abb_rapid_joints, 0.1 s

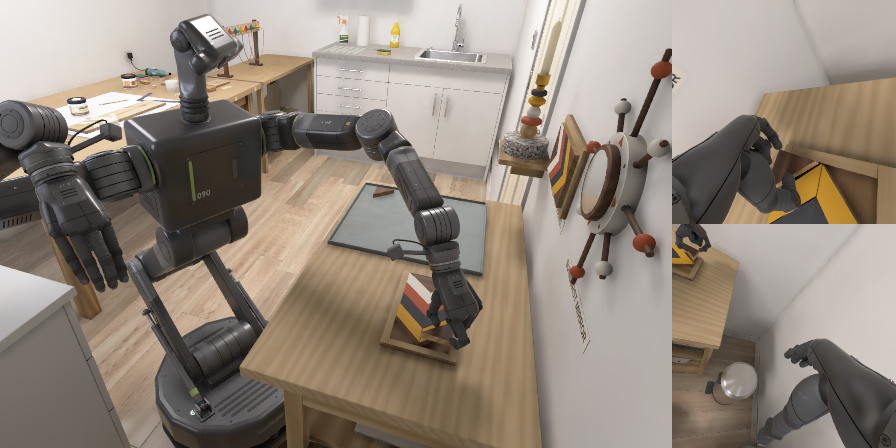R joints 126 88 -73 132 -84 97 -136, 334 -342 258, 0 0 -100, 100 0 0, 96, tips 15 -12 123, 21 106 124, 4 106 125, -13 107 122, -28 104 102. L joints 109 16 -125 54 112 -36 13, 713 113 44, -1 -1 -100, -93 37 1, 23, tips 17 -20 107, 17 -72 108, 7 -45 63, -10 -42 56, -22 -41 51. Torso joints 212. Base. Camera 964 -464 663, -59 61 -53, 71 71 2
T_ROB_R: MoveAbsJ [125.9,88.2,-72.6,132.1,-84.0,97.1,-135.8], vmax, fine, tool0;
T_ROB_R: g_MoveTo 96.0;
T_ROB_R: Set_thumb [15.0,-12.0,123.1];
T_ROB_R: Set_index [21.1,105.6,124.2];
T_ROB_R: Set_middle [4.0,106.3,125.3];
T_ROB_R: Set_ring [-12.5,106.7,121.6];
T_ROB_R: Set_little [-28.1,104.4,102.2];
T_ROB_L: MoveAbsJ [109.1,16.1,-125.3,54.0,112.5,-36.3,12.8], vmax, fine, tool0;
T_ROB_L: g_MoveTo 23.0;
T_ROB_L: Set_thumb [16.6,-20.3,106.8];
T_ROB_L: Set_index [16.6,-72.0,107.9];
T_ROB_L: Set_middle [6.5,-44.8,63.2];
T_ROB_L: Set_ring [-9.9,-42.2,56.1];
T_ROB_L: Set_little [-21.7,-41.5,51.2];
Set_torso [212.1];
Set_base [0.0,0.0,0.0];

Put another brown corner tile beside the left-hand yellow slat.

T_ROB_R: MoveAbsJ [125.9,88.2,-72.6,132.3,-84.0,97.1,-135.6], vmax, fine, tool0;
T_ROB_L: MoveAbsJ [107.8,15.0,-124.3,52.5,108.5,-36.6,17.1], vmax, fine, tool0;
T_ROB_L: g_MoveTo 7.6;
T_ROB_L: Set_thumb [16.6,-24.0,105.5];
T_ROB_L: Set_index [17.3,-66.9,106.1];
T_ROB_L: Set_middle [6.5,-44.3,63.2];
T_ROB_L: Set_ring [-10.0,-42.4,55.8];
T_ROB_L: Set_little [-21.3,-41.5,51.2];
Set_base [-0.1,-0.3,0.0];
